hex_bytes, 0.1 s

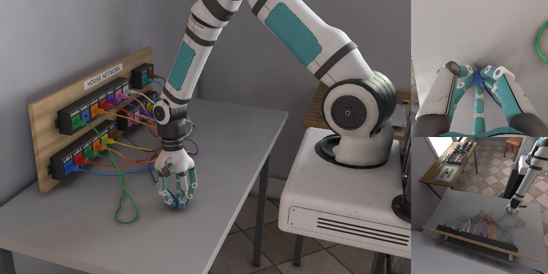R -60 689 1091, 8 98 -16, -47 18 87, 26, tips 0 -26 147, 16 -5 147, 11 15 147, -12 15 147, -17 -5 147. Base. Camera 707, 1 41 91, 100 -3 0

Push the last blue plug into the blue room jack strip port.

800800800800800800D658008008007E88088008008008008008008008198117FA800800800
